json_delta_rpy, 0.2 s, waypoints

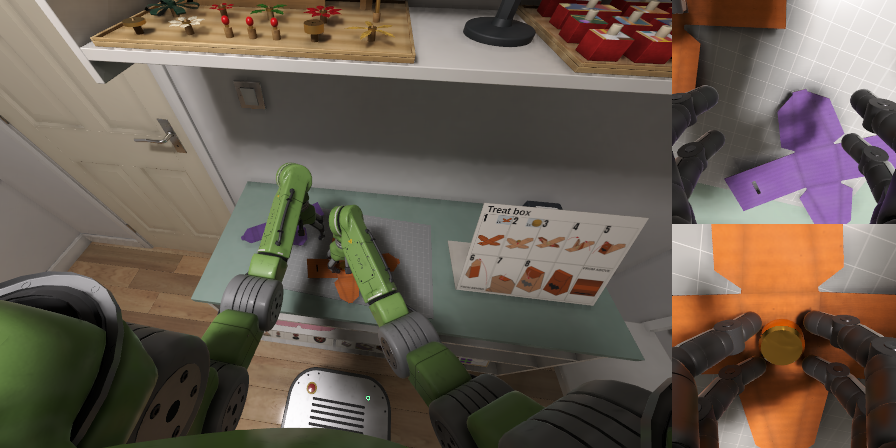R 486 39 825, 0 0 -100, -26 96 0, 28, tips 19 -23 147, 18 22 147, -18 21 147, -18 -22 147. L 545 185 892, 0 0 -100, -27 96 0, 92, tips 18 54 147, 18 -54 146, -18 -54 147, -18 54 147. Base. Camera 106 12 1583, 58 9 -81, 15 -99 0

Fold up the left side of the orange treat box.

{"right": {"position": {"x": 0.1, "y": -0.6, "z": 10.3}, "rotation": {"roll": 0.1, "pitch": 0.0, "yaw": 0.0}, "grip": 0.21, "thumb": {"thumb_x": 0.0, "thumb_y": 1.5, "thumb_z": 0.0}, "index": {"index_x": 0.0, "index_y": -0.1, "index_z": -0.3}, "middle": {"middle_x": 0.0, "middle_y": 0.4, "middle_z": 0.1}, "ring": {"ring_x": 0.0, "ring_y": 1.0, "ring_z": 0.0}}, "left": {"thumb": {"thumb_x": 0.0, "thumb_y": -0.3, "thumb_z": -0.1}, "index": {"index_x": 0.0, "index_y": -0.4, "index_z": 0.0}, "middle": {"middle_x": 0.0, "middle_y": -0.4, "middle_z": 0.0}, "ring": {"ring_x": 0.0, "ring_y": 0.4, "ring_z": 0.0}}, "base": {"forward": 0.0, "left": -0.1, "turn_left": 0.0}}
